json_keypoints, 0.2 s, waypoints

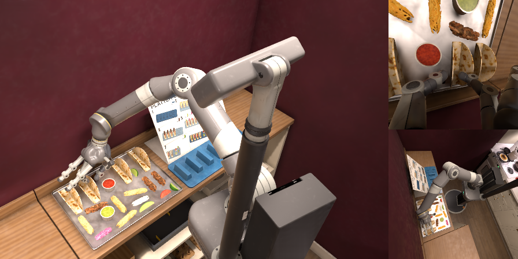R 577 387 950, -8 31 -95, -24 92 33, 24, tips 0 -25 176, 30 125 157, 0 22 178, -30 125 157. Base. Camera -422 524 2083, 63 -39 -67, -48 -87 5
{"arm": {"points": [586.7, 349.7, 1063.8, 581.8, 367.5, 943.3, 571.5, 407.4, 957.5], "thumb": [0.0, -24.7, 175.6], "index": [30.3, 124.5, 157.1], "middle": [0.0, 22.2, 177.9], "ring": [-30.3, 124.5, 157.1]}, "base": [0.0, 0.0, 0.000]}

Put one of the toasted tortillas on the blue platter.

{"arm": {"points": [585.6, 350.6, 1062.5, 581.1, 368.4, 941.8, 570.7, 408.9, 956.3], "thumb": [0.0, -25.1, 175.7], "index": [30.3, 124.8, 157.3], "middle": [0.0, 22.5, 178.0], "ring": [-30.3, 124.8, 157.3]}, "base": [0.2, 0.0, -0.001]}
